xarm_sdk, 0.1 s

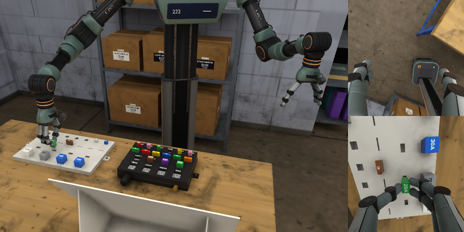R 385 -624 50, 6 -3 -100, 90 -44 7, 11, tips 0 -15 145, 12 13 146, -12 13 146. L 512 351 204, 0 0 -100, 0 -100 0, 126, tips 0 75 145, 12 -74 147, -12 -74 147. Base. Camera 1380 -331 678, -86 17 -48, 19 98 1
right.set_servo_cartesian([385.1, -623.5, 49.9, 176.2, 0.2, 63.8])
right.set_gripper_position(74)
right.move_thumb(0.0, -15.0, 145.0)
right.move_index(11.5, 13.3, 146.3)
right.move_middle(-11.5, 13.1, 146.4)
left.set_servo_cartesian([511.8, 351.4, 204.1, 180.0, 0.1, 0.0])
left.set_gripper_position(850)
left.move_thumb(0.0, 75.1, 145.4)
left.move_index(11.5, -74.1, 146.5)
left.move_middle(-11.5, -74.1, 146.5)
base.move(0.0, 0.0, 0.0)

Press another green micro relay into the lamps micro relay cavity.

right.set_servo_cartesian([384.9, -622.5, 50.6, 176.2, 0.2, 63.8])
right.set_gripper_position(0)
right.move_thumb(0.0, -4.2, 140.4)
right.move_index(11.5, 4.6, 142.4)
right.move_middle(-11.5, 3.4, 142.7)
left.set_servo_cartesian([511.5, 351.4, 204.2, 180.0, 0.2, 0.0])
base.move(-0.1, 0.1, 0.0)
